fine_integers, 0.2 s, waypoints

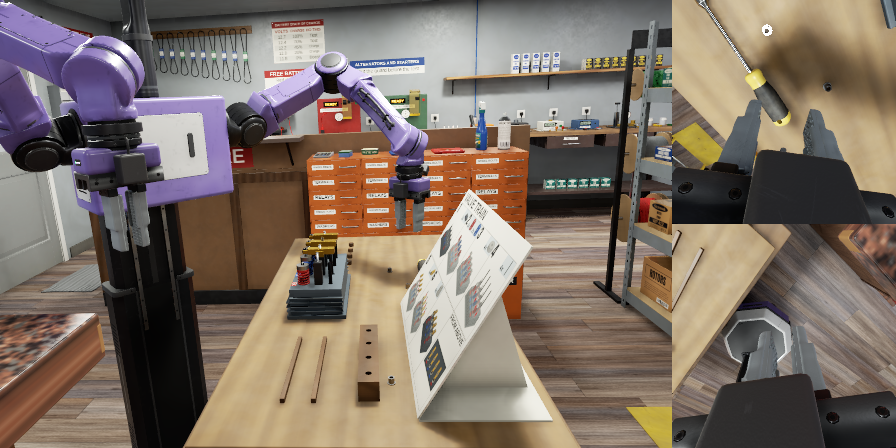R 579 -246 309, 0 0 -100, 8 -100 0, 18. L 445 479 158, 0 -1 -100, -100 -7 0, 42. Base. Camera 1235 -448 474, -74 63 -25, 66 75 -5
57904,-24608,30926,-31384,-1292,-4,1755,44527,47857,15755,22892,-21378,95,4195,0,0,0

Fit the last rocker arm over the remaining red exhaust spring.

57895,-24610,30926,-31388,-1299,4,1755,45751,54454,13336,25265,-18725,70,4195,-1,0,-2
